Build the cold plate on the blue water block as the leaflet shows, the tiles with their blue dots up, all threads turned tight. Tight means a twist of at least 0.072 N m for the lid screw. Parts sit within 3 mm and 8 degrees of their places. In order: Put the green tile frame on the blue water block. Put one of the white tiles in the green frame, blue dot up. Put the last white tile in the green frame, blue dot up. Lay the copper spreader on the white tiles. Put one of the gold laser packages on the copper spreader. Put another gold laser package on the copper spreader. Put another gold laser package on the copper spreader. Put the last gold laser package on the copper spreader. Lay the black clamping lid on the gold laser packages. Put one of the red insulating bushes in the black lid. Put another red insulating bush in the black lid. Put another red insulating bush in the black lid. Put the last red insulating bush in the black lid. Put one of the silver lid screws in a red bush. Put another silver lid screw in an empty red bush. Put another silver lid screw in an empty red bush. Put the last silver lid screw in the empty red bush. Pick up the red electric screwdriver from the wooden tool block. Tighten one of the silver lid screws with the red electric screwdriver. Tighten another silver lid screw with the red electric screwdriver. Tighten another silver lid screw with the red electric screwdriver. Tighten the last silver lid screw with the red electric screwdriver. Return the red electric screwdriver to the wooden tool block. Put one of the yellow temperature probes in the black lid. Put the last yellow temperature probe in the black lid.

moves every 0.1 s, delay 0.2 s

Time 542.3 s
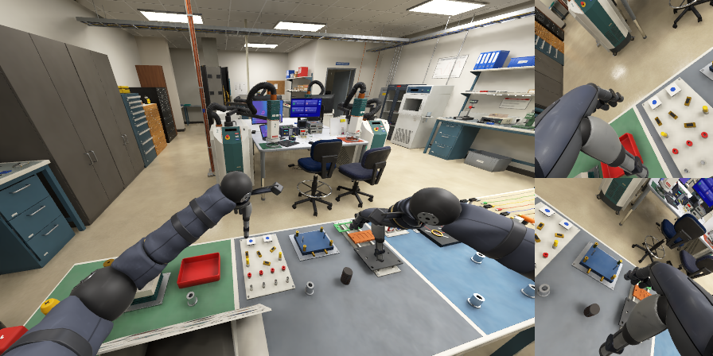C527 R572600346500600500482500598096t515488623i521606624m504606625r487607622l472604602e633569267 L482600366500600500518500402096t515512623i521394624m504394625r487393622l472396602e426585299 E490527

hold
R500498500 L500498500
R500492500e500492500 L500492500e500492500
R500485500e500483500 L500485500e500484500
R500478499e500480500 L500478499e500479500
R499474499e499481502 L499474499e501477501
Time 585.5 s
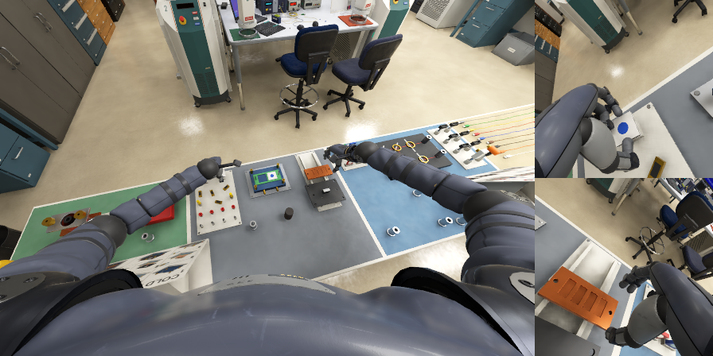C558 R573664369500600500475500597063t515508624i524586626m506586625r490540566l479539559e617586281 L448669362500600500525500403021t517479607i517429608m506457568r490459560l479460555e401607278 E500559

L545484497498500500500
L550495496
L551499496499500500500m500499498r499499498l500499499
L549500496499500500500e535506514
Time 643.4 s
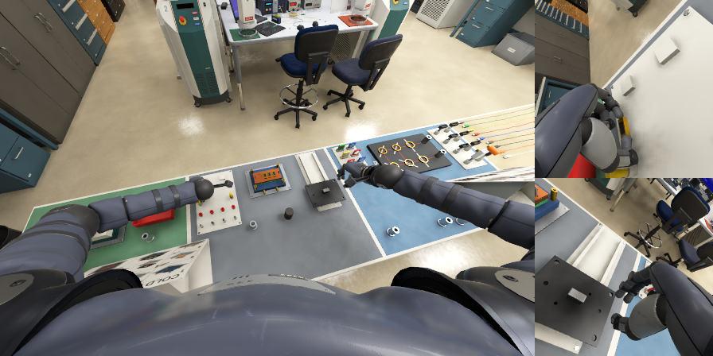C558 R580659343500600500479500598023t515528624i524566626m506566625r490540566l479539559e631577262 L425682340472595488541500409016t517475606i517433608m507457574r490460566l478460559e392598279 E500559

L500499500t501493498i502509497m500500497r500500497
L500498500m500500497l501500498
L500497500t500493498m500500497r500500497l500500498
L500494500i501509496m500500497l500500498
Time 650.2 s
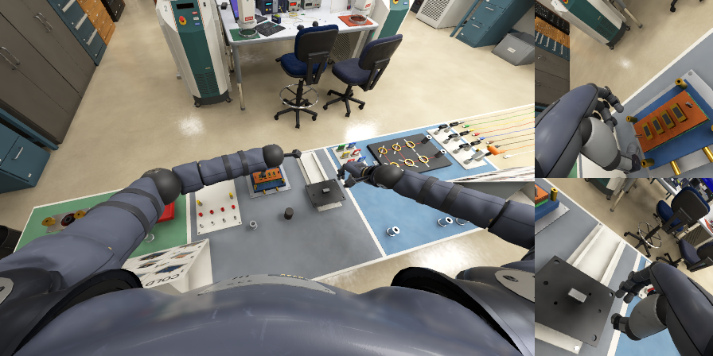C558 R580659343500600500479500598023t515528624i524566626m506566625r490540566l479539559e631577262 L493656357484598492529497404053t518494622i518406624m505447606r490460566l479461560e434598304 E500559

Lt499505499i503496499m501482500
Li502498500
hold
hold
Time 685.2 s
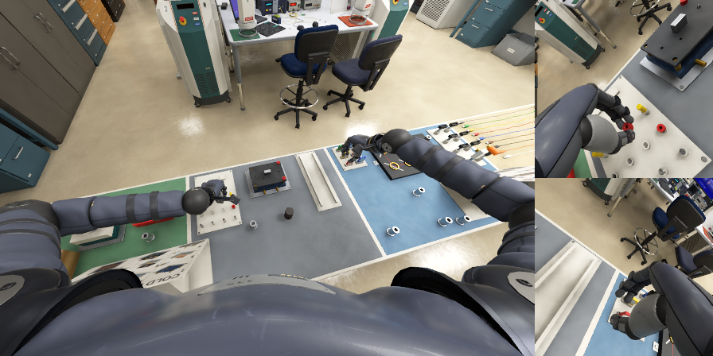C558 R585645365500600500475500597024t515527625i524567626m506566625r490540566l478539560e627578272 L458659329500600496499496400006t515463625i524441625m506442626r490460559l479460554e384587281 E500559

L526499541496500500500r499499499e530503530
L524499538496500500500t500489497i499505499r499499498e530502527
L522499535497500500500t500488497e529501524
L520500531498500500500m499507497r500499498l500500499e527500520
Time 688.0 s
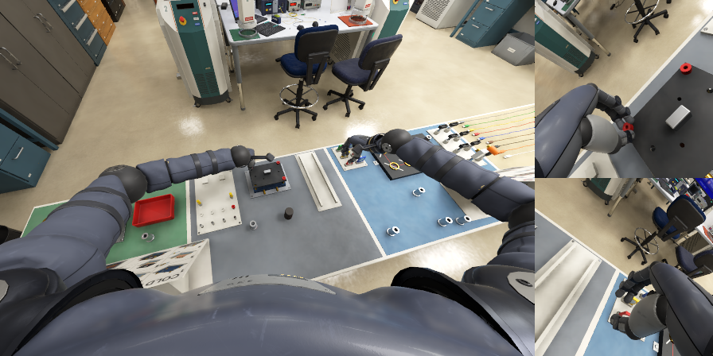C558 R585645365500600500475500597024t515527625i524567626m506566625r490540566l478539560e626578272 L483665366501600500498500400006t515463625i524442625m507442625r490457556l478459551e414593302 E500559

hold
Lt500489496i498505498m500507497
hold
L500503501499500501500
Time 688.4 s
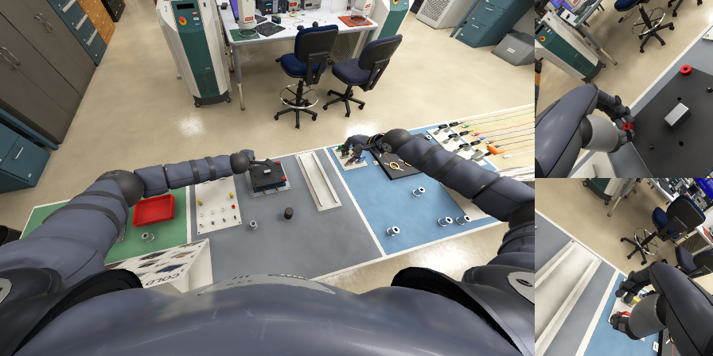C558 R585645365500600500475500597024t515527625i524567626m506566625r490540566l478539560e626578272 L483665365502600505498505400005t515462625i524442625m506442626r490457556l478459551e413594300 E500559

L500500502494499501500
L499497502489499501500
L500494503487500501500t500490497i499505499
L500492503487500501500t500492498i500504499m500506498
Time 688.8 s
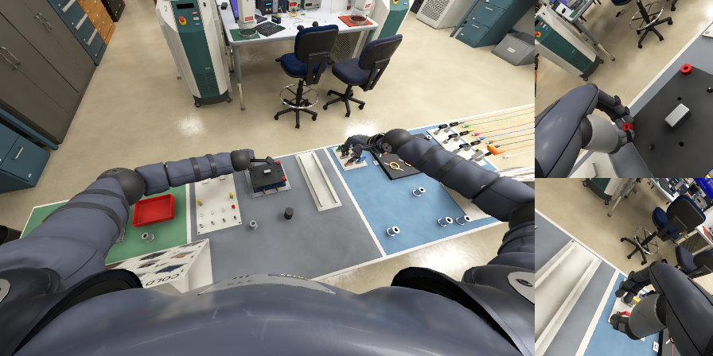C558 R585645365500600500475500597024t515527625i524567626m506566625r490540566l478539560e626578272 L482665365501600497499497400006t515462625i523442625m506442626r490457556l478459551e415593302 E500559

L500494501492500501500r500501501l500500501
Lm500505498
L500500499t501490497
hold
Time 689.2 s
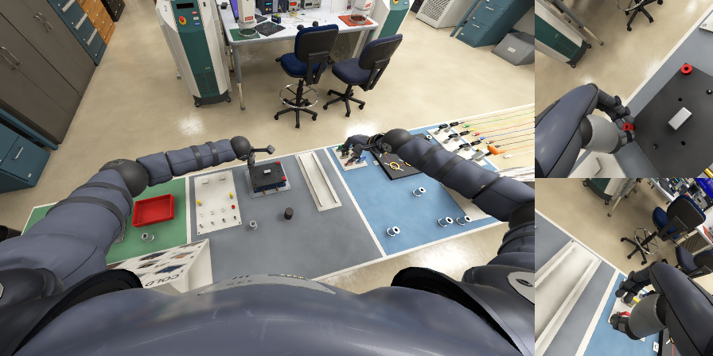C558 R585645365500600500475500597024t515527625i524567626m506566625r490540566l478539560e626578272 L482663365500599484499484401006t514463625i524442625m506442626r490458557l478459551e417590305 E500559

hold
hold
L500501500501501501500
L500502499503501503500
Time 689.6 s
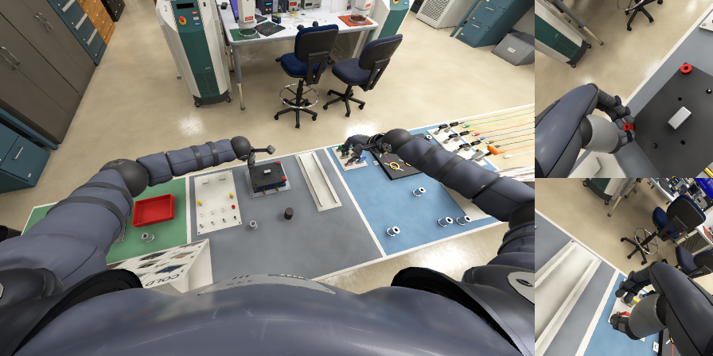C558 R585645365500600500475500597024t515527625i524567626m506566625r490540566l478539560e626578272 L482663365500599485499485401006t515463625i524442625m506442626r490458557l478459552e417590305 E500559

L501502499504500504500
L501502499503500503500
L500502500
L500503500
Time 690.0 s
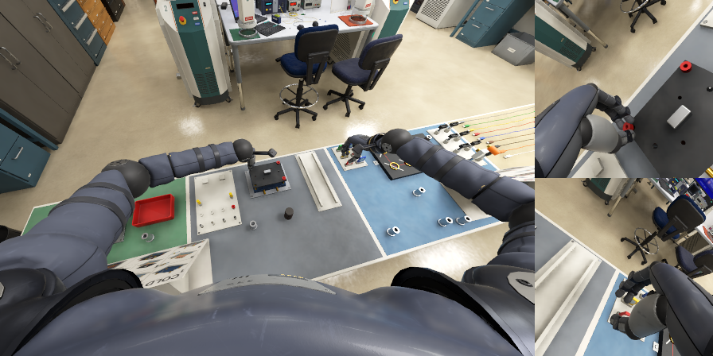C558 R585645365500600500475500597024t515527625i524567626m506566625r490540566l478539560e626578272 L482664365495599489499489401006t515463625i524442625m506442626r490458557l478459552e418590305 E500559

L500503500500500501500e502497502
L500502499
L501501500
L502501500
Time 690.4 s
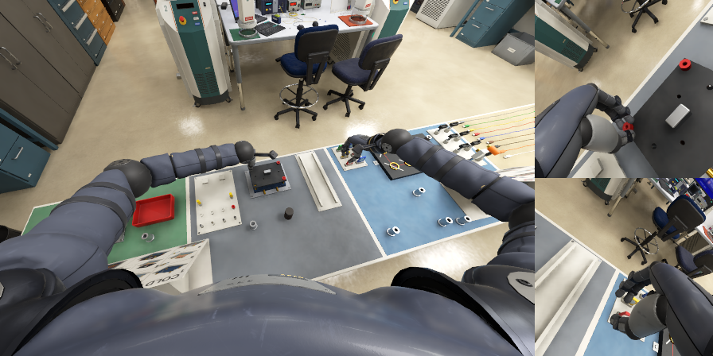C558 R585646365500600500475500597024t515527625i524567626m506566625r490540566l478539560e626578272 L483665365494599489499489401006t515463625i524442625m506442626r490458557l478459552e419590305 E500559

L501501501
L499501502
L499501502502500500500
L499501501503500500500t500490497m500506498
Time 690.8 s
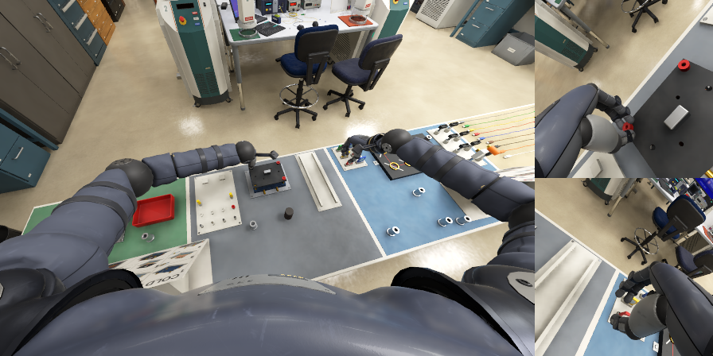C558 R585646365500600500475500597024t515527625i524567626m506566625r490540566l478539560e626578272 L483665366494599489499489401006t515463625i524442625m506442626r490458557l478459552e419590305 E500559

L499501499506500499500t500491497m500505498
L499501498509500499500t500490497m500506498
L500502497509500500500t500488496i499504499m499506497
L500502497508500500500t500487496r500499499
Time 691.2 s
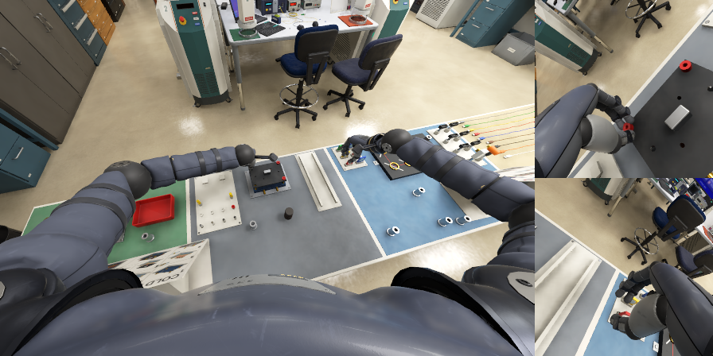C558 R585646365500600500475500597024t515527625i524567626m506566625r490540566l478539560e626578272 L483665366495600498499498400006t515463625i524442625m507443626r490458557l478459552e417592304 E500559

Ll500500499
Li498505498m500507497
Lt501489497
hold
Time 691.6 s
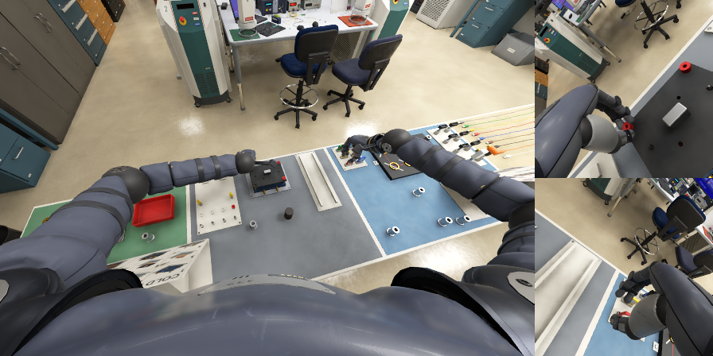C558 R585646365500600500475500597024t515527625i524567626m506566625r490540566l478539560e626578272 L483665365495600505499505400005t515462625i524442625m506442626r490457556l478459551e416593302 E500559

Lt501491498i499504499m500505498
Lt500497499i500501500m500502499
L499502500t500501500i500499500m500499500
L499501500t500502500i500498500m500498500
